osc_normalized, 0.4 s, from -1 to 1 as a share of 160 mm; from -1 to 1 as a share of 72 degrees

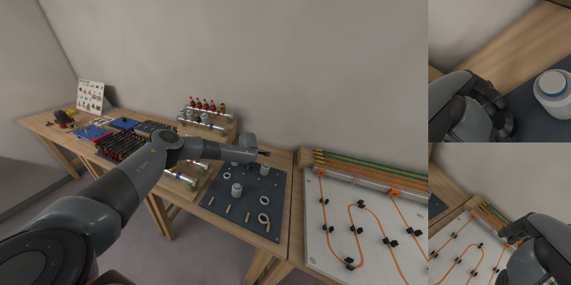R 401 -365 403, -1 0 -100, 100 0 -1, 96, tips 17 -13 122, 29 106 123, 6 107 125, -18 107 121. L 735 69 19, -8 0 -100, -100 -3 8, 45, tips 17 -16 124, 26 -77 125, 6 -77 125, -13 -40 67. Base. Head 22 36. Camera 132 33 574, 75 30 -58, 37 -93 0

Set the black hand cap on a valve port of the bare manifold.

[0.000, 0.000, 0.000, 0.000, 0.000, 0.000, -1.00, 0.000, 0.000, 0.000, 0.000, 0.000, 0.000, 0.000, 0.000, 0.000, 0.000, 0.000, 0.000, 0.000, 0.000, 0.000, 0.000, 0.000, 0.000, 0.33, -0.005, -0.039, 0.000, -0.005, 0.048, 0.000, 0.000, 0.040, 0.000, 0.000, 0.000, 0.000, 0.000, 0.000, 0.000, 0.000, 0.000]
